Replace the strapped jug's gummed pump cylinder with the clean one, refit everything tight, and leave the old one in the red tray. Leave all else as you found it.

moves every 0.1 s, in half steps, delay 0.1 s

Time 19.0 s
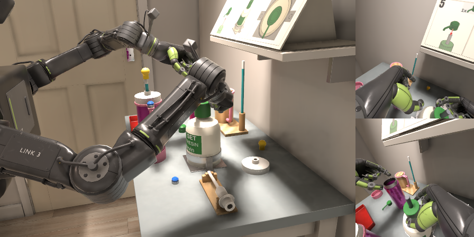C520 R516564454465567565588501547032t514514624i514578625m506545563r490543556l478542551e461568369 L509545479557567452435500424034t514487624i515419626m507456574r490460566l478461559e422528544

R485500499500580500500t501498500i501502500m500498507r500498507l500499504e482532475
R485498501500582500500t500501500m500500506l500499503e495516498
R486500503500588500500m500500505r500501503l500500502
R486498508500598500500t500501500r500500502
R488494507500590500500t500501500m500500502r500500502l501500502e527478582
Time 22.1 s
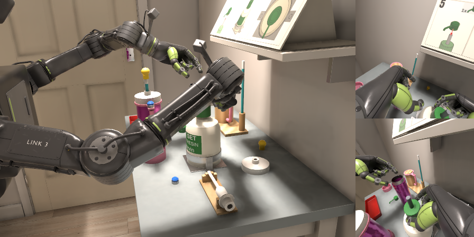C520 R516564455449567554572499569027t515518624i514573625m506545563r490542556l478541551e463564378 L509545479557567452436500424034t514487624i515419626m507456574r490460566l478461559e422528544

R497496497498502501500t500499500i499500500r501499501
R497496497498510501500t500498500i499502500
R497498497498520501500t500496500i499504500r500499500
R493500494498540501500t500493500i500507500m500499504r500499502l500499501
R490500495498560501500t500495500i500507500m500498507l500498505
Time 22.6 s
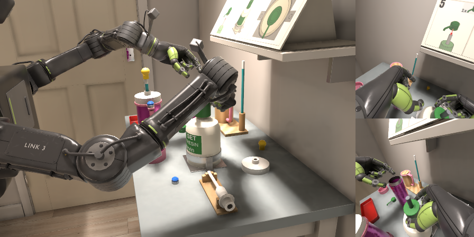C520 R516564454455567559579500561032t515514624i514577625m506545563r491541557l478542551e463566375 L509545479557567452436500424034t514487624i515419626m507456574r490460566l478461559e422528544

R485500495500572500500t500498500i501503500m500499509r500499506l500499504
R484498498500578500500t500501500r499500504l500499503e480526459
R485498499500582500500t500502500m500501504r499500503l500500502e489524489
R486498503500584500500i500499500m500500503r500500502
R487498505498594501500m500500502r500500502l501500502
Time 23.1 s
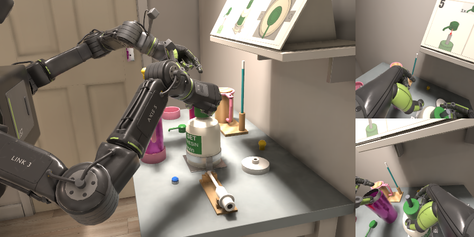C520 R515564453503567574600500496036t515512624i515582625m506544573r490540562l478540556e457573361 L509545479557567452436500424034t514487624i515419626m507456574r490460566l478461559e422528544

R488496507500598500500r500500502e528480577
R488494507501576497500r500500502l500500502e524476574
R491494504499546498500r500500502l500500502
R496498500498522501500
hold
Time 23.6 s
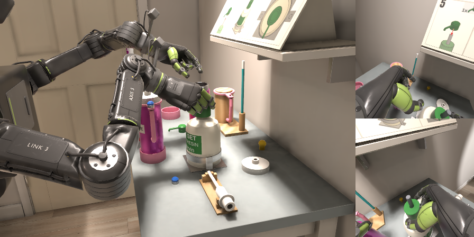C520 R514564454547566558578500437035t515512624i515581625m506543574r490540566l478540559e462570375 L509545479557567452436500424034t514487624i515419626m507456574r490460566l478461559e422528544

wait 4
R498498501
R498500501
hold
hold
hold
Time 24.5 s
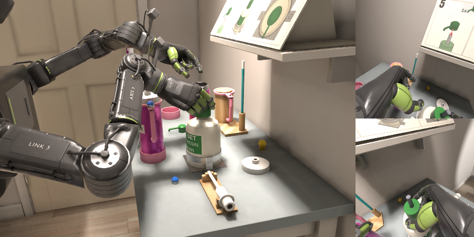C520 R514564454547567557577500437035t515512624i515581625m506543574r490540566l478540559e462570377 L509545479557567452436500424034t514487624i515419626m507456574r490460566l478461559e422528544

R500498500500498500500t500511500i500489500
R500498500500494500500t501509499i501491499m500500499r500500499
R499498498500486500500t500503500i500497500m500500501r500501500
R501498497500472500500t500507499i501491499m500500499
R507498495501440502500t501523495i503476495m500500497r500500498l501500498
R509500495501410502500t503536488i505463487r500500497
